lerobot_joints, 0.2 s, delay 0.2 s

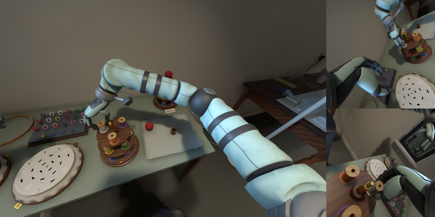R joints 94 29 -58 80 128 -85 -14, 509 81 170, 0 0 -100, -26 97 0, 21, tips 13 22 105, 20 56 106, 6 56 105. L joints 75 108 -43 122 129 -67 23, 466 295 272, 0 -1 -100, -82 57 0, 39, tips 12 -13 104, 20 -65 105, 5 -65 105. Torso joints 149. Base. Head -20 31. Camera 211 -29 520, 64 -29 -71, -33 -94 9
{"right_j1.pos": 94.1, "right_j2.pos": 29.2, "right_j3.pos": -58.0, "right_j4.pos": 79.7, "right_j5.pos": 128.0, "right_j6.pos": -85.5, "right_j7.pos": -13.9, "right_grip.pos": 27, "right_thumb_x.pos": 13.4, "right_thumb_y.pos": 22.2, "right_thumb_z.pos": 104.5, "right_index_x.pos": 20.4, "right_index_y.pos": 56.5, "right_index_z.pos": 105.5, "right_middle_x.pos": 5.6, "right_middle_y.pos": 56.1, "right_middle_z.pos": 105.4, "left_j1.pos": 74.8, "left_j2.pos": 108.3, "left_j3.pos": -43.1, "left_j4.pos": 122.1, "left_j5.pos": 128.9, "left_j6.pos": -67.0, "left_j7.pos": 23.4, "left_grip.pos": 48, "left_thumb_x.pos": 12.4, "left_thumb_y.pos": -13.5, "left_thumb_z.pos": 104.2, "left_index_x.pos": 20.1, "left_index_y.pos": -65.0, "left_index_z.pos": 105.4, "left_middle_x.pos": 5.4, "left_middle_y.pos": -64.9, "left_middle_z.pos": 105.2, "t1.pos": 148.6, "forward.pos": 0.0, "left.pos": 0.0, "turn_left.pos": 0.0, "pan.pos": -19.8, "tilt.pos": 31.3}

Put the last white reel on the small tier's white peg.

{"right_j1.pos": 93.7, "right_j2.pos": 29.2, "right_j3.pos": -58.1, "right_j4.pos": 80.0, "right_j5.pos": 127.7, "right_j6.pos": -85.3, "right_j7.pos": -14.0, "right_grip.pos": 35, "right_thumb_x.pos": 13.2, "right_thumb_y.pos": 18.9, "right_thumb_z.pos": 104.6, "right_index_x.pos": 20.5, "right_index_y.pos": 60.6, "right_index_z.pos": 105.5, "right_middle_x.pos": 5.6, "right_middle_y.pos": 60.3, "right_middle_z.pos": 105.4, "left_j1.pos": 74.8, "left_j2.pos": 108.3, "left_j3.pos": -43.1, "left_j4.pos": 122.2, "left_j5.pos": 128.9, "left_j6.pos": -67.0, "left_j7.pos": 23.5, "left_grip.pos": 49, "left_thumb_x.pos": 12.5, "left_thumb_y.pos": -13.5, "left_thumb_z.pos": 104.2, "left_index_x.pos": 20.1, "left_index_y.pos": -65.6, "left_index_z.pos": 105.4, "left_middle_x.pos": 5.4, "left_middle_y.pos": -64.6, "left_middle_z.pos": 105.1, "t1.pos": 148.6, "forward.pos": 0.0, "left.pos": -0.1, "turn_left.pos": 0.0, "pan.pos": -19.8, "tilt.pos": 31.3}
